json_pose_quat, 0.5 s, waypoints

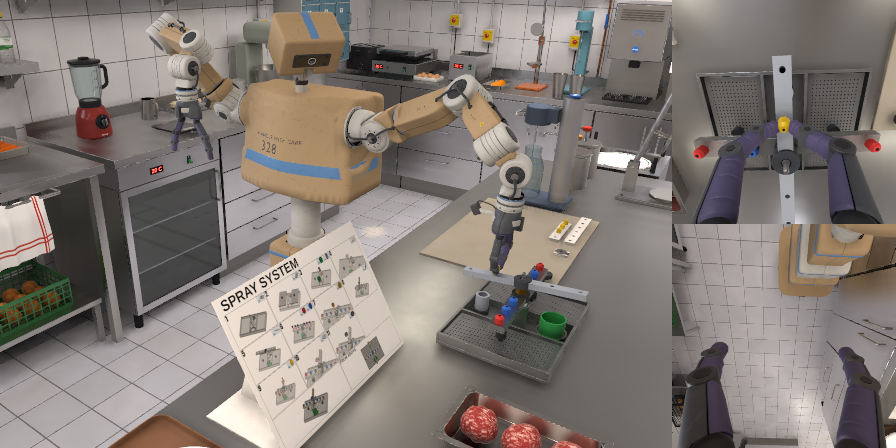R 288 -192 289, 0 0 -100, 0 100 0, 126, tips 0 -74 146, 0 74 147. L 199 707 146, 0 -4 -100, -100 0 0, 7, tips 0 12 145, 0 -12 146. Base. Camera 1408 1065 774, -76 -51 -40, -56 83 1
{"right": {"position": [0.288, -0.192, 0.289], "rotation": [0.001, 0.000, -1.000, 0.000], "gripper": 0.126, "thumb": [0.000, -0.074, 0.146], "index": [0.000, 0.074, 0.147]}, "left": {"position": [0.199, 0.707, 0.146], "rotation": [0.015, 0.705, -0.709, 0.016], "gripper": 0.007, "thumb": [0.000, 0.012, 0.145], "index": [0.000, -0.012, 0.146]}, "base": [0.000, 0.000, 0.000]}

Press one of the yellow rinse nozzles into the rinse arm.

{"right": {"position": [0.287, -0.192, 0.290], "rotation": [0.000, -0.001, -1.000, 0.000]}, "left": {"position": [0.198, 0.700, 0.145], "rotation": [-0.091, 0.697, -0.706, -0.084], "gripper": 0.000, "thumb": [0.000, -0.012, 0.131], "index": [0.000, 0.025, 0.122]}, "base": [0.001, 0.000, 0.000]}
